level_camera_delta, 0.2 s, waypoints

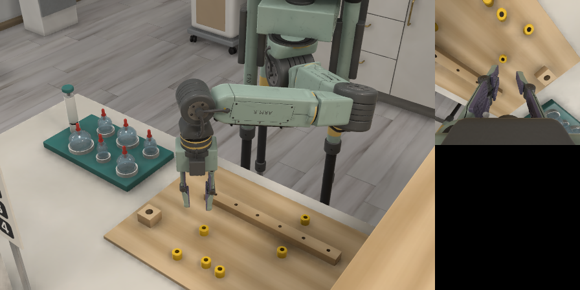R -41 784 900, 0 100 1, -100 0 -6, 35. Camera 883, 0 58 81, 100 0 0

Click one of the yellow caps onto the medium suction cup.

R511528484499500500499
